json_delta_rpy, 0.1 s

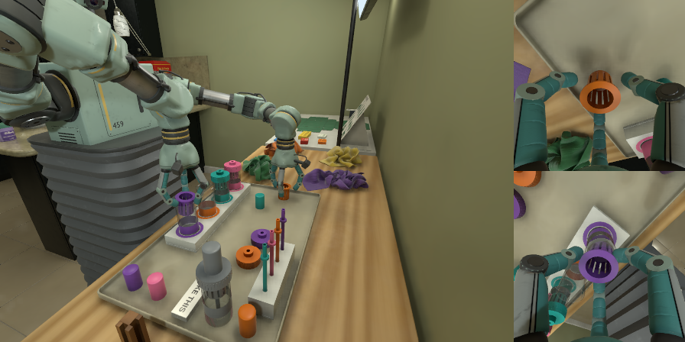R 367 -109 133, 0 0 -100, -99 -11 0, 44, tips 0 -32 146, 24 14 145, -26 15 145. L 546 197 45, 0 0 -100, 4 -100 0, 65, tips 0 41 147, 35 -20 147, -35 -20 147. Base. Camera 739 -537 431, -35 85 -39, 93 37 -2

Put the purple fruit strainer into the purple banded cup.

{"right": {"grip": 0.50, "index": {"index_x": 2.4, "index_y": 1.0, "index_z": -0.1}}}
